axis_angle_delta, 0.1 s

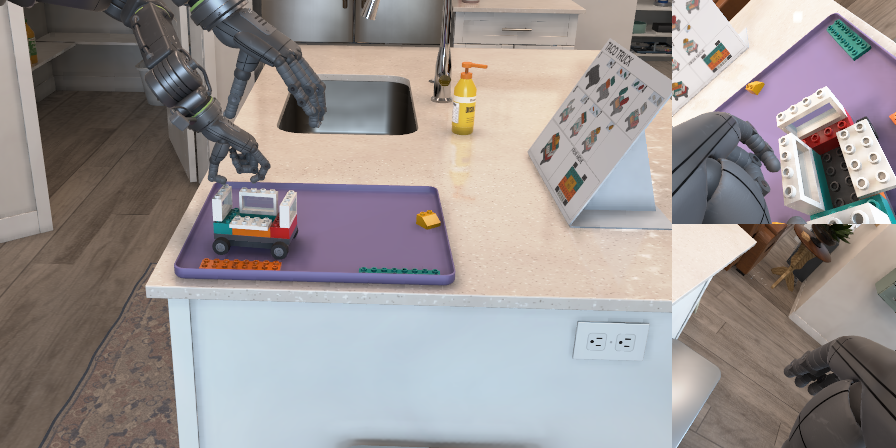R 576 -82 338, 0 0 -100, 100 0 0, 81, tips 13 -10 103, 18 89 104, 3 90 105, -11 90 102, -24 88 86. L 429 287 106, -1 0 -100, -95 -31 1, 24, tips 13 -14 91, 14 -64 91, 5 -36 62, -8 -33 56, -18 -33 50. Base. Camera 779 -954 588, -14 91 -40, 99 15 1

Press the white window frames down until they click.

right position: 0.0 0.0 0.0
left position: 0.0 0.0 0.0; rotation: 0.19 -0.39 0.90 0.2; gripper: 2.4; thumb: 0.0 -0.1 0.0; index: 0.0 0.0 0.0; middle: 0.0 0.0 0.0; ring: 0.0 0.0 0.0; little: 0.0 0.0 0.0
base: 0.0 0.0 0.0
